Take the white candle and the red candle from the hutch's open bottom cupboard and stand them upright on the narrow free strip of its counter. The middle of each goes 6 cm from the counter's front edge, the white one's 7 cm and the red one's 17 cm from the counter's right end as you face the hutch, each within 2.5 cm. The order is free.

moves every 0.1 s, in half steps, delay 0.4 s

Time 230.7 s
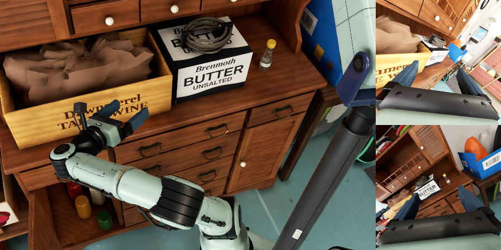C553 R640692398464514592588537529094e647695271 L482710416555513583581466452094e512680333

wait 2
L501506504498498502500
L504516509495498505500e514488521
L509530514492496509500e523478541
L511546518489494512500e531470561
L510564520485490513500e536468578
L504582519481486515500e537468595
L499602514477484516500e532474610
L491618506475482515500e523484623
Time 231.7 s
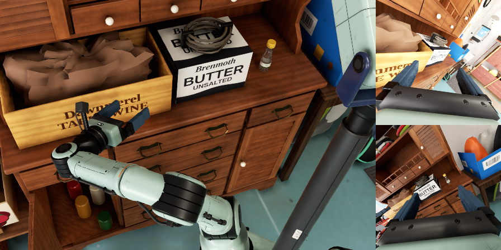C553 R640692398464514592588537529094e647695271 L482712417554516583582467453094e514678336

L483634493473478513500e509498630
L476642477473474511500e495510631
L474646458472472509500e479522626
L474644444472470507500
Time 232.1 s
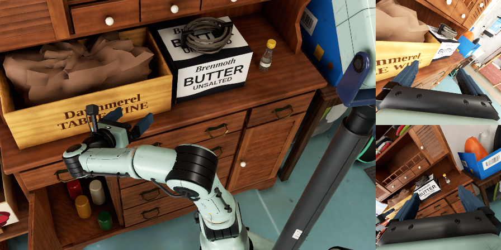C553 R640692398464514592588537529094e647695271 L484723420546528584587470462094e520673350

L477636432473470505500
L479622429475472503500e447546581
L484606428477474504500e447546563
L490588435481478502500e451542543
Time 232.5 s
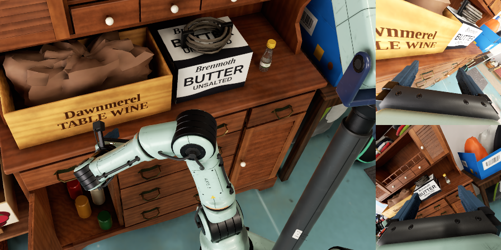C553 R640692398464514592588537529094e647695271 L480746418533543584593472478094e520674371

L495568444485482501500
L497546461489486502500
L498524477494492501500
L500510490
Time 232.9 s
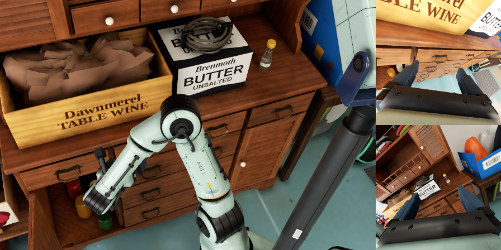C553 R640692398464514592588537529094e647695271 L477766407518555581596472498094e512681386

hold
hold
hold
L500502500
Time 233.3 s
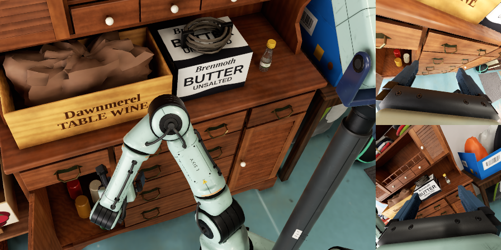C553 R640692398464514592588537529094e647695271 L476776399510561579596473508094e506686390

L494506501498500502500
L481520502495500505500
L464542505490502510500e474526519
L445568510487502514500e458544528
L429596511484502519500e443562534
L418618511482502521500e432582536
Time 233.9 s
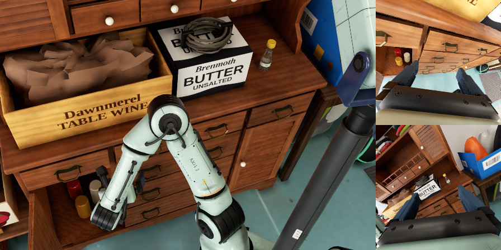C553 R640692398464514592588537529094e647695271 L476776399510561578596473509094e506686391

L415640510482500521500e424596532
L417656508482498521500e420608525
L424666505486494518500e418614513
L435666502489492516500e422616501
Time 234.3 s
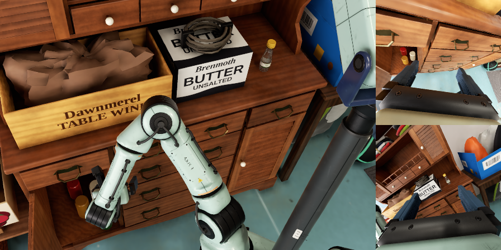C553 R641692398464514592588537529094e647695271 L469785400506567574598480509094e500692395

L449658498491490513500e432610493
L462642495494488511500e443602487
L475618493495488507500e456582483
L483590493497488506500e469562484
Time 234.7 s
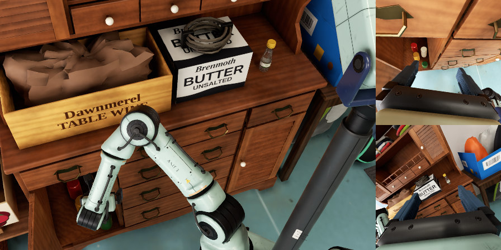C553 R640692398464514592588537529094e647695271 L454813402498574567599493511094e484714399

L491556496e480538486
L496528497
L498510500500498502500
hold
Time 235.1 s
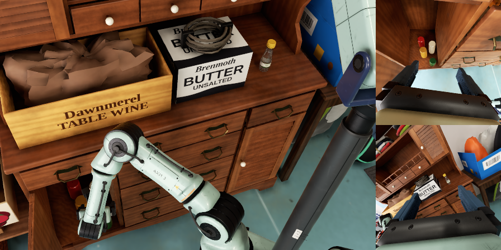C553 R640692398464514592588537529094e647695271 L448833401491576564599498516094e477726398

hold
hold
hold
R500508500e489502502 L500506500e500506500
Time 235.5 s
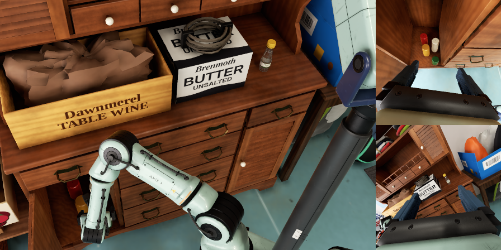C553 R640692398464514592588537529094e647695271 L447841400487576563598500520094e474731396

R500520500e479508502 L500518500e498516498
R500536500e473518505 L500536500e499532496
R500550500e473530505 L500550498e497546495
R500564502e476540506 L500564498e497560495
R500568502e478546506 L500566500e496564497
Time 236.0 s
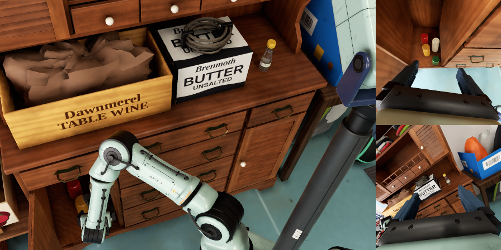C553 R641693398464514592588537529094e646695271 L447841400487577563598500520094e474732396

R500564502e480548506 L500564502e500562500
R500558500e480550506 L500558502e502556502
R502552500e482550507 L500552500e504552503
R502552500e482552507 L500552500e504552503
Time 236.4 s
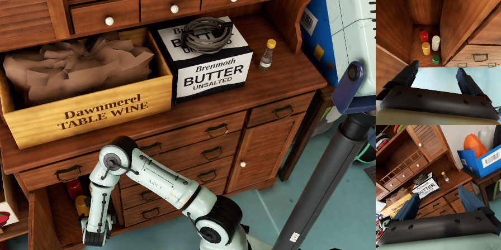C553 R641701398464514592588537529094e642701272 L447850400487577563598500520094e474741395

R502552502e482552509 L500552500e503552505
R500554502e482554509 L500554500e503554505
R500552502e480556508 L500552502e503554505
R498554500e480558508 L502554502e503554505
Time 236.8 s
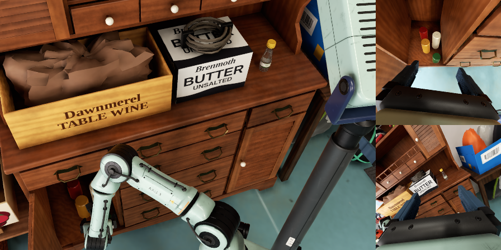C553 R641710398464514592588537529094e640707272 L447858400487577563598500520094e474748395

R500552498e478558508 L502552502e503554505
R500554498e478556508 L502556500e501556504
R498552498e476552508 L500554500e500554502
R498546498e476548508 L500548498e500550500
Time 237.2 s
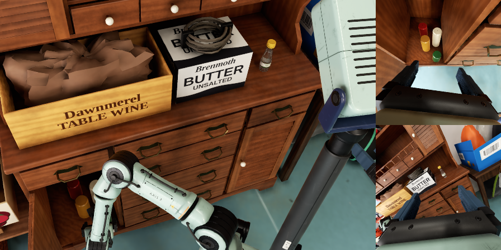C553 R641719398464514592588537529094e637716274 L447867400487577563598500520094e474757396

R498536498e476540508 L498538498e500538500
R500524498e480524508 L498524498
Re487508506
R500504500
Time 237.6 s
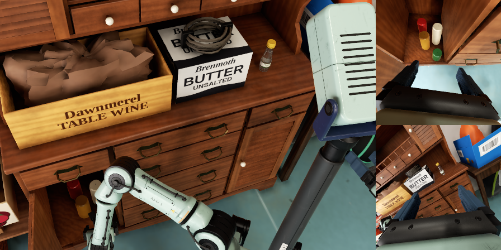C553 R641728398464514592588537529094e633725275 L447876401487577563598500520094e474766396

hold
hold
hold
L493508517500502500496
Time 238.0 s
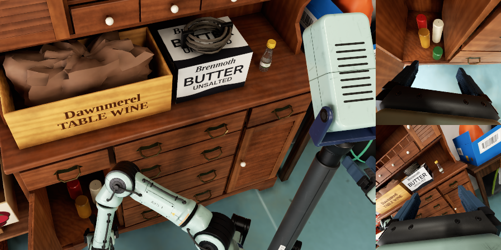C553 R641732398464514592588537529094e630730276 L447881400487576563598500520094e474771396

L485518538502502500492
L471532564504504501500
L463542585506504501496
L454550599508506502500
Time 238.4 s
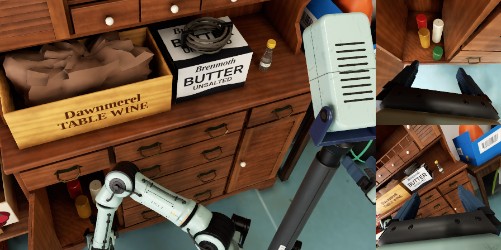C553 R640732398464514592588537529094e629730276 L447881400487577563598500520093e474771396

L450556610508506502496
L447560616508506502500
L448560618508506502495
L451558615508506502500
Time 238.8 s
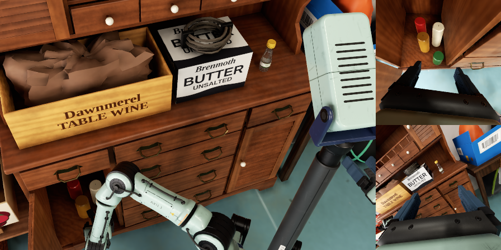C553 R641732398464514592588537529094e630730276 L442886410488575565598500518082e474775398

L457554608508504502500
L462548599508504502500
L471544588
L478538573504502503500
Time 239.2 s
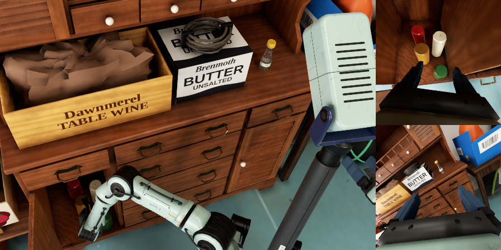C553 R641732398464514592588537529094e630730276 L433896429491572569599500514073e474787401

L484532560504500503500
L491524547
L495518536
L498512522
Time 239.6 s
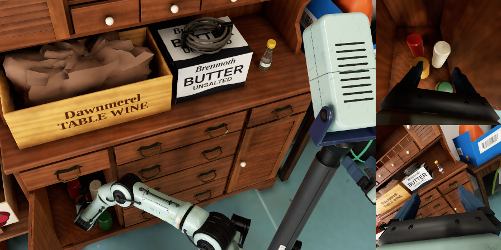C553 R641732398464514592588537529094e630730276 L428904445492569572599499511073e476801403

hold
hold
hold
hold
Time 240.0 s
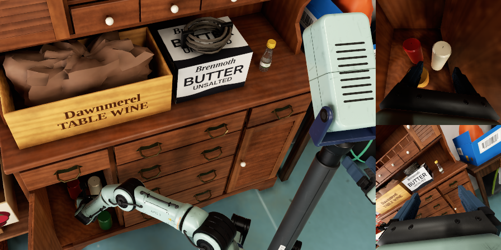C553 R641732398464514592588537529094e630730276 L426908453492568573599500511073e478810403

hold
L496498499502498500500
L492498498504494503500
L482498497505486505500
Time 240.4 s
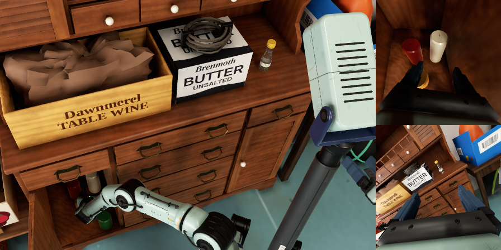C553 R641732398464514592588537529094e630730276 L426908454492568573599500511073e478810403

L474498495507480507500e489488484
L469496494506474509500e482484476
L465494493506468509500e477480469
L470490496504466509500e476474467
L476488499503466507500e476472465
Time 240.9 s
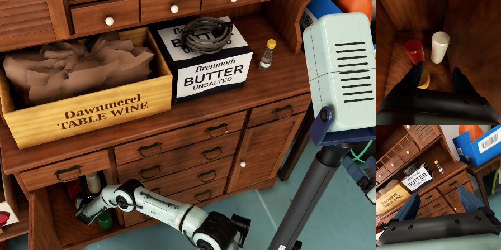C553 R641732398464514592588537529094e630730276 L424908454487566574599502515073e477810403

L485482503500468502500e475468462
L496478511499472496500e477468463
L505474517498478491500e480466466
L513470525498486489500e484468468
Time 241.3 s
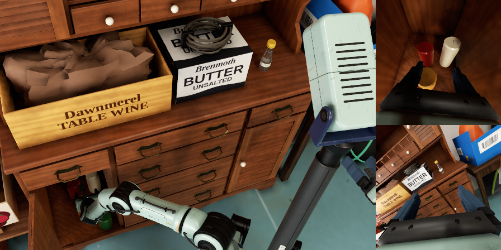C553 R641733398464514592588537529094e629730276 L419907453469563571593506535073e473806397

L519468528498492489500e485474473
L521468529500496492500e488476475
L518474524499498494500e492480478
L511482516501500496500e496486487
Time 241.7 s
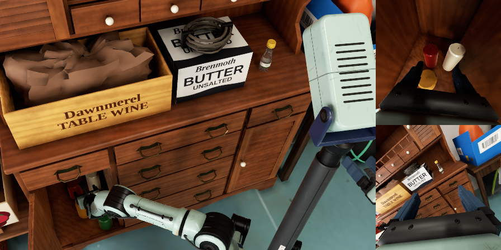C553 R641732398464514592588537529094e629730276 L418903455461564566588504548073e470800391

Le498496491
L502496502
hold
hold
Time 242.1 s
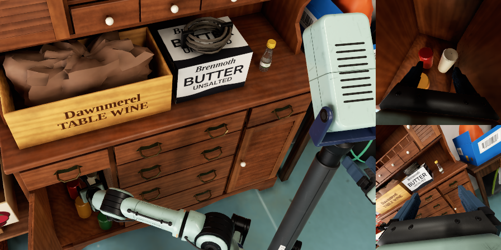C553 R641732398464514592588537529094e629730276 L421899459462566565587501549073e469797388

L500500500
hold
L500510510502502500500
L499522524506504503500
L501534539507508503500
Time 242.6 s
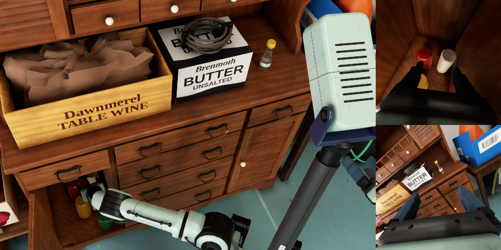C553 R641733398464514592588537529094e630730276 L421898459463566565587500549073e468797387

L501540545509510504500
L500538543509510504500
L499534536509508506500
L500532533509506506500
L500528531509506504500
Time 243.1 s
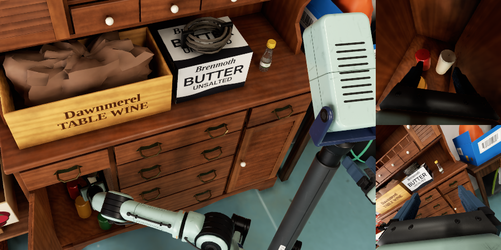C553 R641732398464514592588537529094e630730276 L421900462464564567588500547073e469802387

L499526528507506503500
L499524524506506503500
L500522522506504503500
L500518520506504503500
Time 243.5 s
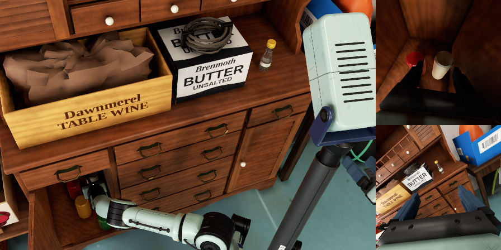C553 R641732398464514592588537529094e630730276 L421906469466560572590500543073e472815388

L500516518
L501514516504504501500
L502512513
L502508511504502501500
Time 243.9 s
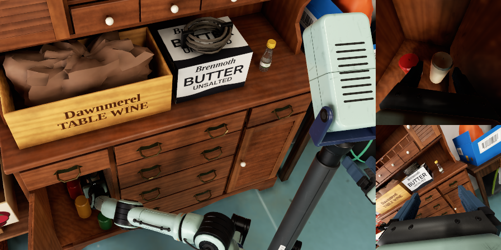C553 R641732398464514592588537529094e630730276 L421910473467556576592500540073e477823392

L500506508
L499504506
hold
L499502504
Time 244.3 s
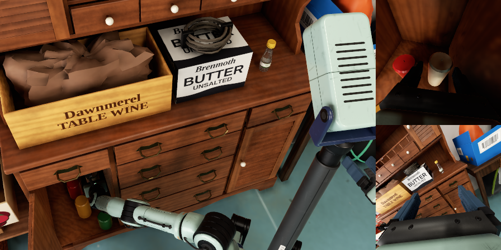C553 R641732398464514592588537529094e630730276 L421913476468554578593500538073e482829396

L500502502500502500500
hold
hold
hold
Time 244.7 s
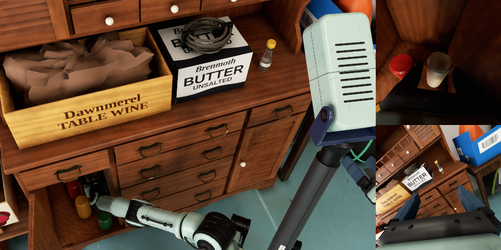C553 R641732398464514592588537529094e630730276 L422914477468554578593500538073e486833397

hold
L500500502502498502460
L498500502502498502460
L500500500502498502460
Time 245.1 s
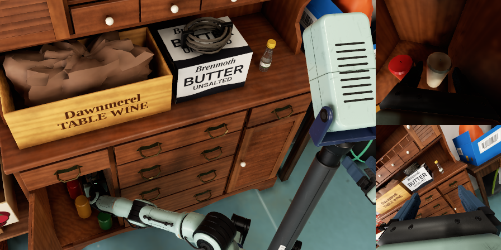C553 R641732398464514592588537529094e630730276 L422914477469554579593500537073e488835398

L500498500500500500490
L498498500500500500490
L498498500500500500490
L500496500
